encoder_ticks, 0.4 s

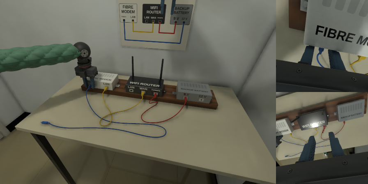R joints 125 5 -104 64 -54 96 -131, 832 145 442, 0 0 -100, 12 -99 0, 32. L joints 109 76 -112 109 93 -85 39, 679 529 61, -1 0 -100, 12 -99 0, 32. Torso joints 506. Camera 144 36 501, 76 27 -59, 34 -94 0
3472,2107,859,2774,1428,3139,561,32,3286,2913,779,3291,3105,1076,2495,32,506

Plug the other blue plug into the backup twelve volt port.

3472,2107,859,2775,1428,3139,562,32,3309,2952,805,3336,3111,1030,2573,32,506
